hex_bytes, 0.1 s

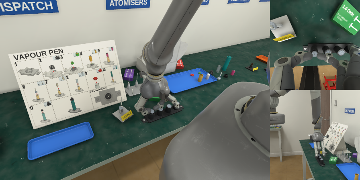R 103 504 507, 6 100 3, 90 -7 43, 11, tips 0 -19 158, 30 110 168, 0 15 160, -30 110 167. Camera 1354, 3 61 79, 100 -6 0

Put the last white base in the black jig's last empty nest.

8087FA80D800800800FFF800800800800800800800800800800800800
